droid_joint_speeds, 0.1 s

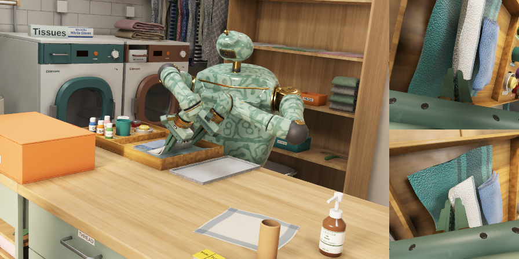R joints 123 -5 -127 57 -107 124 -155, 569 -98 55, -15 -48 -86, -28 -82 51, 5. L joints 88 24 -75 124 93 -85 109, 419 -56 56, 18 -57 -80, -28 -81 51, 5. Torso joints 225. Base. Camera 2202 668 545, -90 -37 -22, -39 92 8

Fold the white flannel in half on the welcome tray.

[0.00, -0.01, 0.00, -0.01, 0.00, 0.00, 0.00, 0.84, 0.00, 0.01, 0.00, 0.00, 0.00, 0.00, 0.00, 0.84, 0.000, 0.000, 0.000, 0.00]
